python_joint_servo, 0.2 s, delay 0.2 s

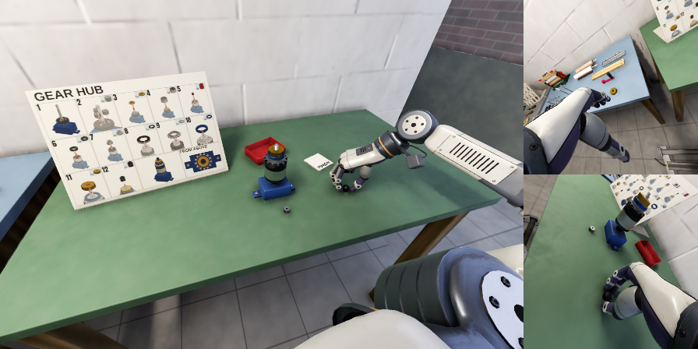R joints 109 115 -103 110 110 -70 -47, 337 -505 865, 0 0 -100, 77 64 0, 20, tips 15 29 125, 24 64 126, 6 65 125, -10 42 60, -22 40 54. L joints -49 82 95 110 93 -98 13, 376 499 1090, 0 0 -100, -100 0 0, 96, tips 15 12 123, 21 -106 124, 4 -106 125, -13 -107 122, -28 -104 102. Torso joints 572. Base. Head -36 41. Camera 119 -49 1292, 62 -44 -65, -58 -81 0
right.servo_j([1.903, 2.013, -1.804, 1.927, 1.928, -1.226, -0.826])
right.gripper.move(0.020)
right.move_thumb(0.015, 0.029, 0.125)
right.move_index(0.024, 0.064, 0.126)
right.move_middle(0.006, 0.065, 0.125)
right.move_ring(-0.010, 0.042, 0.060)
right.move_little(-0.022, 0.040, 0.054)
left.servo_j([-0.861, 1.440, 1.662, 1.921, 1.617, -1.718, 0.221])
left.gripper.move(0.096)
left.move_thumb(0.015, 0.012, 0.123)
left.move_index(0.021, -0.106, 0.124)
left.move_middle(0.004, -0.106, 0.125)
left.move_ring(-0.013, -0.107, 0.122)
left.move_little(-0.028, -0.104, 0.102)
torso.move(0.572)
base.move(0.000, 0.000, 0.000)
head.move(-0.620, 0.711)

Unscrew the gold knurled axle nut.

right.servo_j([1.903, 2.012, -1.786, 1.928, 1.931, -1.241, -0.817])
right.gripper.move(0.042)
right.move_thumb(0.015, 0.015, 0.124)
right.move_index(0.024, 0.078, 0.126)
right.move_middle(0.006, 0.078, 0.125)
right.move_ring(-0.010, 0.040, 0.064)
right.move_little(-0.022, 0.040, 0.057)
